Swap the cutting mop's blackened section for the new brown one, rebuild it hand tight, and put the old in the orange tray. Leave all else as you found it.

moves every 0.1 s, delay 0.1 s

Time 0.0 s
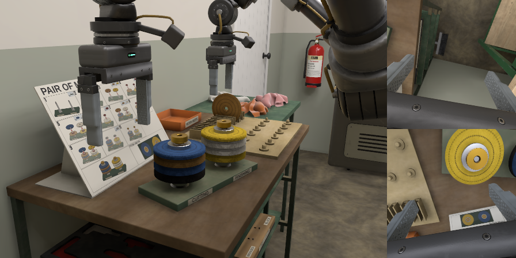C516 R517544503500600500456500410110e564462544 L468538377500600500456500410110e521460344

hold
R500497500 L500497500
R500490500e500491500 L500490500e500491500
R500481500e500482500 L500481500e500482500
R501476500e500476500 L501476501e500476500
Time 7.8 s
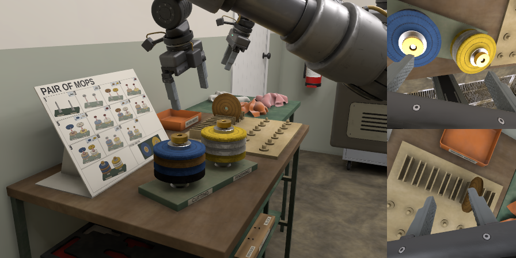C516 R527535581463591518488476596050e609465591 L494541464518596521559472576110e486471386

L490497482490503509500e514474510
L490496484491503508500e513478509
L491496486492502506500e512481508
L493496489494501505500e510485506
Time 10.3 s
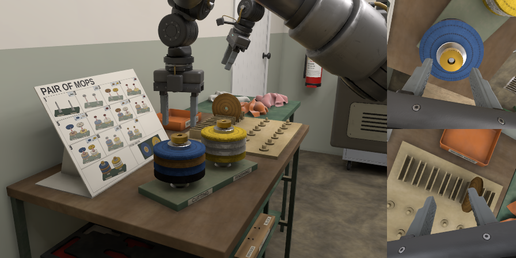C516 R527535581463591518488476596050e609465591 L488557453500600499597500477058e490463396

L500521500
L500517500
L500510500
hold
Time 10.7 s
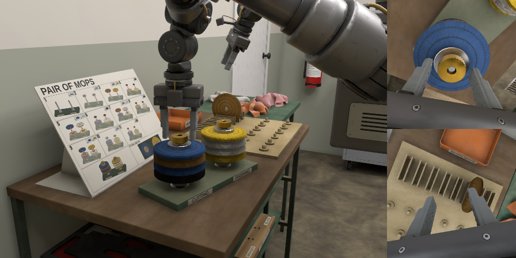C516 R527535581463591518488476596050e609465591 L488565453500600500597500477058e487468397

hold
hold
L500499500500500500460
L500500500500500500460
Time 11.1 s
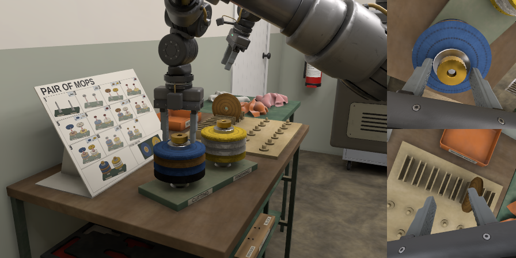C516 R527535581463591518488476596050e609465591 L488566453500600500597500477058e487469398

L500500500500500500460
L500500500501500500460
hold
hold
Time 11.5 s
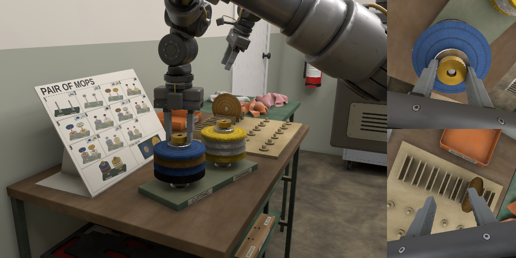C516 R527535581463591518488476596050e609465591 L488566453500600500597500477041e487469397

L500500500500500500500
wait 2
L500500500500496500500
L500500500500489500500
L500500500500471500500
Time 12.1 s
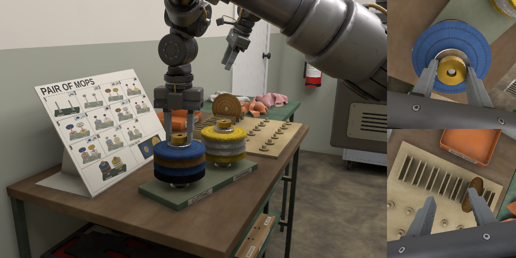C516 R527535581463591518488476596050e609465591 L488566453500600500598500480041e487469397

L500500500500455500500e499502499
L500500500500446500500
L500500500500444500500
L500500500500444500500
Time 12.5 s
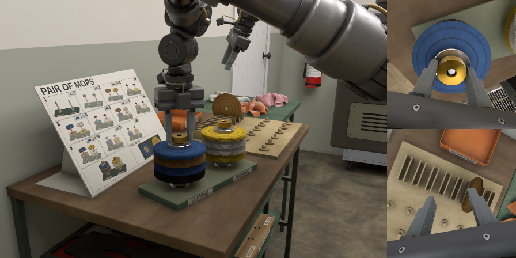C516 R527535581463591518488476596050e609465591 L488566453500600500592500539041e486470397

L499500500500443500500e498504499
L499500500500444500500
L499500499500444500500
L499500499500444500500
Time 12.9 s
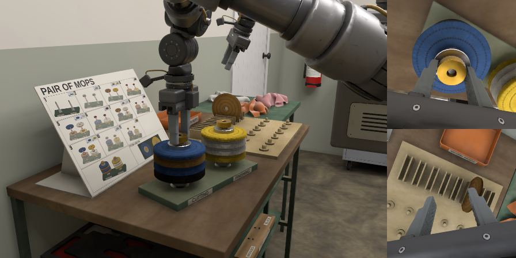C516 R527535581463591518488476596050e609465591 L488566453500600500539500592041e485472396

L499500499500443500500e498503499
L499500499500443500500
L499499499500443500500
L499499499500444500500
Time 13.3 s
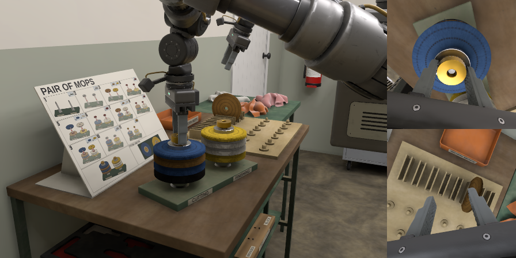C516 R527535581463591518488476596050e609465591 L488566453500600500463500593041e484474396

L499499498500444500500e499503499
L499499498500443500500
L499499498500444500500e500500499
L499499498500444500500e503494501
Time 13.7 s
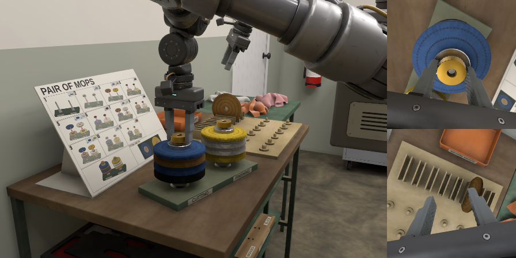C516 R527535582463591518488476596050e609465591 L488566453500600500409500541041e483476395

L500499498500444500500
L500499498500444500500e501498500
L500499498500444500500
L500499498500444500500
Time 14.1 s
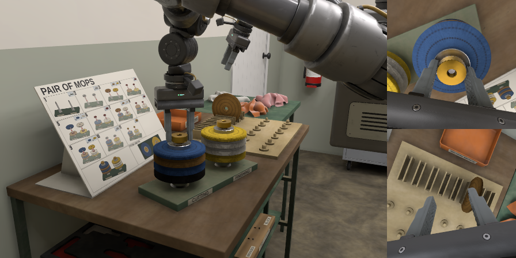C516 R527535581463591518488476596050e609465591 L488566453500600500406500466041e484475395

L500499498500447500500e499504499
L500499498500465500500
L501499498500484500500
hold
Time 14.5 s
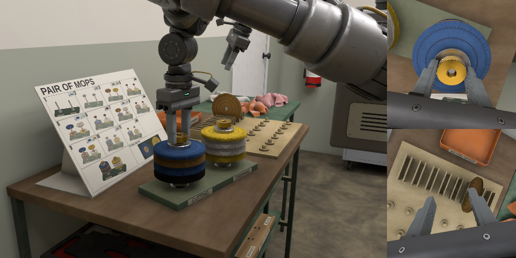C516 R527535581463591518488476596050e609465591 L487566453500600500441500419041e483476395

hold
hold
L501499498500505500514
L501499498500513500511
L501499498500531500500
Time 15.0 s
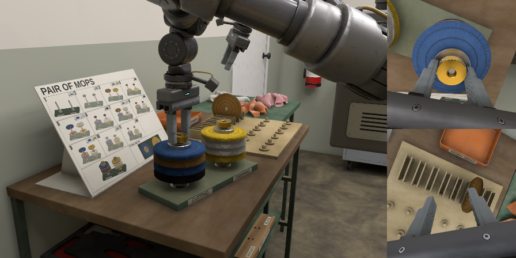C516 R527535581463591518488476596050e609465591 L487566453500600500441500419041e483477395

L501499499500548500500e502494501
L500500500500558500500
L500500500500559500500
L500501500500560500500e503495502
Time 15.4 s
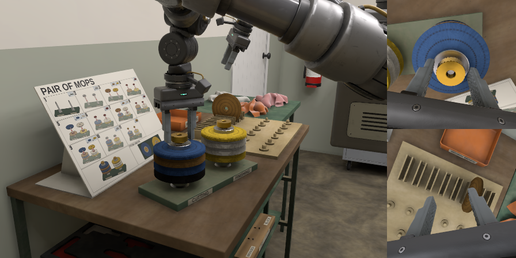C516 R527534581463591518488476596050e609465591 L488565453500600500407500463052e484475395

L500500500500560500500
L500500500500560500500
L500499500500560500500e503494503
L500500500500559500500
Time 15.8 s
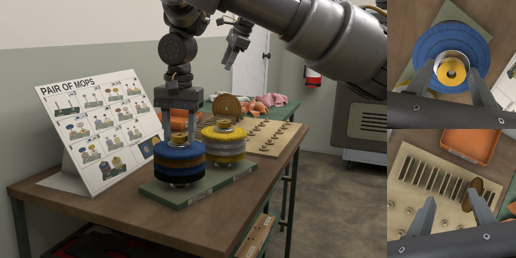C516 R527535581463591518488476596050e609465591 L488565453500600500410500543052e485473395

L500500500500559501500
L501500500500560500500e503494502
L500499500500560500500
L500499500500559500500
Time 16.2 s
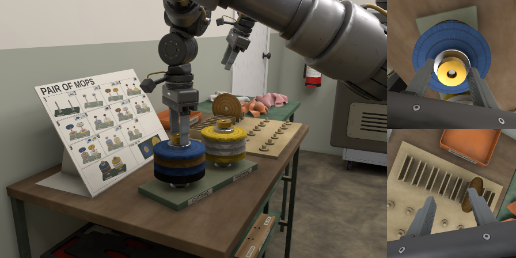C516 R527535581463591518488476596050e609465591 L488566453500600500470500595052e486471396

L500500500500560500500e503494502
L500500500500561500500
L500500500500560500500
L500500500500559500500e503493502
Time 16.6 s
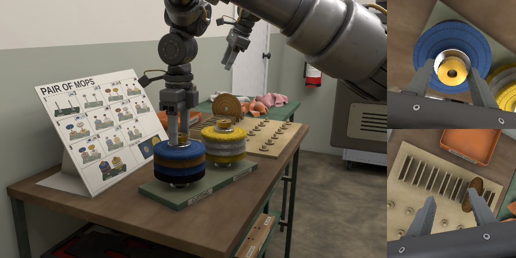C516 R527535581463591518488476596050e609465591 L488566453500600500550500587052e487469397

L500500499500560500500
L500500500501560500500
L500500500501559500500e504494501
L500500500500559500500
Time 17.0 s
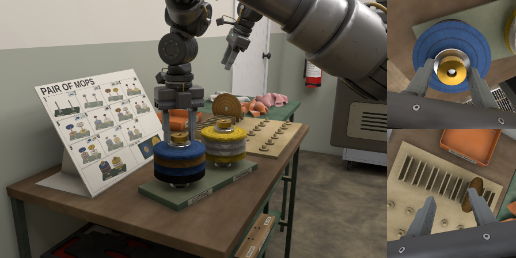C516 R527535581463591518488476596050e609465591 L488566453500600500597500523052e488467398

L500499500500560500500e500501500
L501500500500560500500
L500500500500559500500
L500500499500560500500
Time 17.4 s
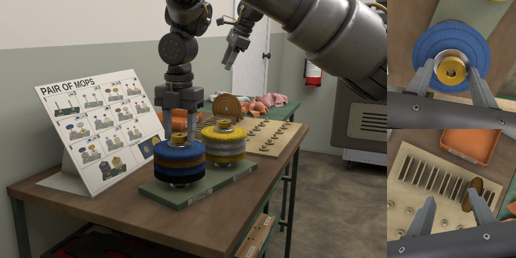C516 R527535581463591518488476596050e609465591 L488565453500600500584500445052e489466398

L500500500500559500500
L501500500500559500500
L500500500500555500460
L500500500500532500460
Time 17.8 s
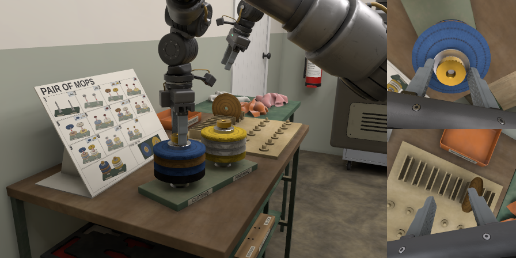C516 R527535581463591518488476596050e609465591 L488566453500600500517500401052e489465399

L500500500500504500460
L500499500500474500460e500499501
L500499499500454500490
L500499499500444500490
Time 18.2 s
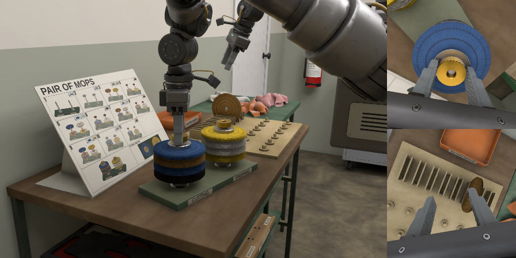C516 R527535581463591518488476596050e609465591 L488566453500600500502500400041e489465399

L500499499500441500490
L500499500500441500500e498504499
L500499500500441500500
L500499500500441500500
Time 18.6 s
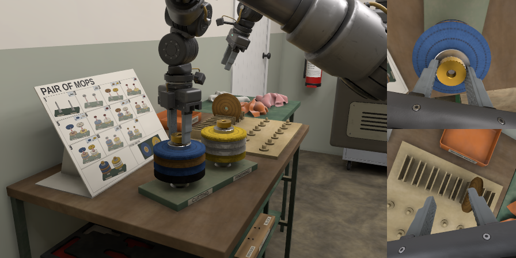C516 R527535581463591518488476596050e609465591 L488566453500600500572500431041e488467398

L500499500500441500500
L500499500500441500500e498504498
L500499500500441500500
L500499500500440500500
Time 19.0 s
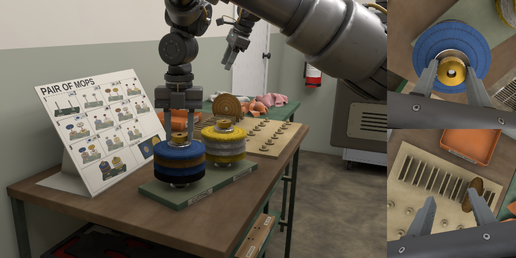C516 R527535581463591518488476596050e609465591 L488566453500600500600500504041e487469397

L500499500500440500500e497504496
L500499500500441500500
L500499500500441500500
L500499500500441500500e498504497
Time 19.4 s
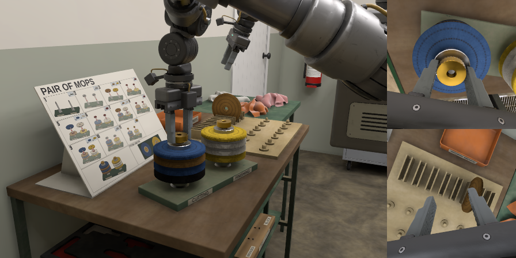C516 R527535581463591518488476596050e609465591 L488565453500600500565500576041e486471397

L500499500500441500500
L500499500500441500500
L500499499500441500500e498503498
L500499499500441500500
